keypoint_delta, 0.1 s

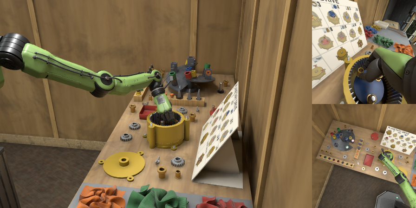R 66 685 1226, 37 93 2, 4 0 -100, 5, tips 16 32 124, 16 59 126, 7 46 63, -10 43 56. Base. Camera 782, -1 44 90, 100 2 0

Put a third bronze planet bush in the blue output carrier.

R500503499501501495501501505t501511497i502489497m500499501r500500500 B500500500
